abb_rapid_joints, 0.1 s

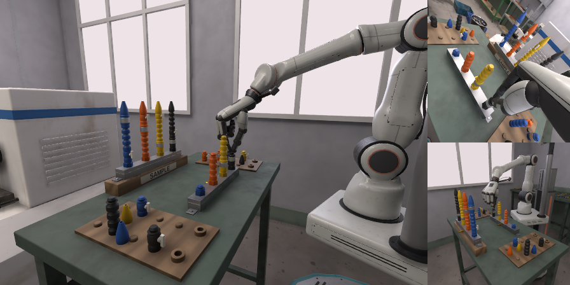R joints -22 -14 123 15 48 -59, 451 254 935, 0 0 -100, 61 79 0, 0, tips 21 57 176, 24 73 178, 9 63 96, -14 59 85, -31 57 77. Torso joints 352. Base. Camera -70 804 1108, 73 -65 -20, -66 -75 1
MoveAbsJ [-22.3,-13.7,123.2,15.4,47.5,-58.9], vmax, fine, tool0;
g_MoveTo 0.0;
Set_thumb [21.0,57.3,175.8];
Set_index [24.1,73.3,177.9];
Set_middle [9.2,62.6,95.8];
Set_ring [-14.4,58.5,84.9];
Set_little [-30.9,57.3,77.0];
Set_torso [352.1];
Set_base [0.0,0.0,0.0];

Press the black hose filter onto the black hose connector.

MoveAbsJ [-22.4,-12.9,124.5,16.8,45.7,-59.7], vmax, fine, tool0;
g_MoveTo 0.4;
Set_thumb [23.1,76.0,169.2];
Set_index [26.9,55.3,171.3];
Set_middle [9.2,62.6,92.4];
Set_ring [-14.1,59.2,81.5];
Set_little [-29.9,58.3,74.0];
Set_torso [351.0];
Set_base [0.1,0.0,0.0];
